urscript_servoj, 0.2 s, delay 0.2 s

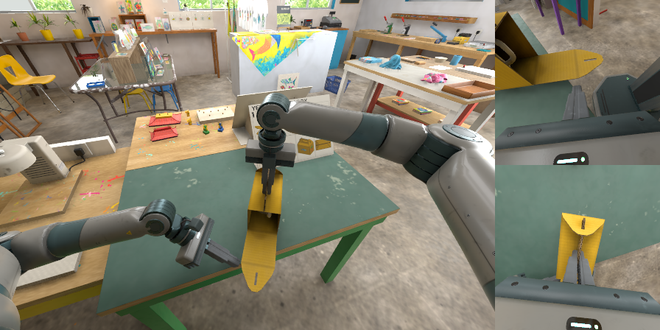R joints 89 13 -84 97 90 -95 -96, 564 28 161, -1 0 -100, 0 -100 0, 3. L joints 34 57 -59 135 -104 54 -27, 384 99 23, 0 -71 -71, -100 0 0, 0. Torso joints 681. Base. Head 10 40. Camera 139 17 616, 75 13 -65, 17 -99 0
servoj([1.5485, 0.2247, -1.4742, 1.6947, 1.5644, -1.6655, -1.6742]) # right
rq_move(248) # right
servoj([0.5873, 0.9902, -1.0271, 2.3507, -1.8212, 0.9477, -0.4752]) # left
rq_move(255) # left
set_torso([0.681])
set_base([0.000, 0.000, 0.0000])
set_head([0.1731, 0.6977])

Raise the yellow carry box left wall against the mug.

servoj([1.4994, 0.2261, -1.5233, 1.6984, 1.5082, -1.6119, -1.6734]) # right
rq_move(252) # right
servoj([0.6246, 0.9273, -1.0349, 2.3534, -1.8537, 0.9903, -0.4037]) # left
set_base([0.000, 0.000, 0.0004])
